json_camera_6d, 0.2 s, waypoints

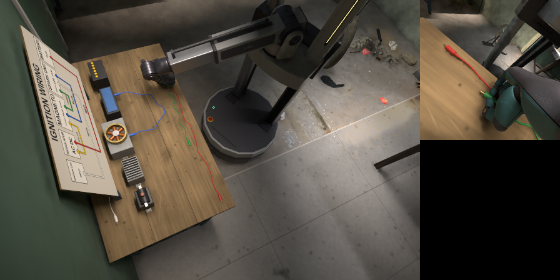R -245 -308 1424, -25 33 91, 83 -40 38, 0, tips 17 38 104, 19 57 103, 7 32 72, -8 28 65, -17 31 57. Base. Camera 2019, 14 -40 -91
{"arm": {"position": [-0.245, -0.308, 1.424], "rotation": [-0.492, -0.852, 0.177, 0.833, -0.403, 0.380], "gripper": 0.000, "thumb": [0.017, 0.038, 0.104], "index": [0.019, 0.057, 0.103], "middle": [0.007, 0.032, 0.072], "ring": [-0.008, 0.028, 0.065], "little": [-0.017, 0.031, 0.057]}, "base": [0.000, 0.000, 0.000]}

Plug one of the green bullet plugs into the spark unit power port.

{"arm": {"position": [-0.244, -0.313, 1.405], "rotation": [-0.529, -0.833, 0.163, 0.810, -0.437, 0.392], "gripper": 0.000, "thumb": [0.020, 0.055, 0.092], "index": [0.023, 0.042, 0.092], "middle": [0.007, 0.033, 0.070], "ring": [-0.008, 0.029, 0.063], "little": [-0.017, 0.031, 0.057]}, "base": [0.000, 0.000, 0.000]}
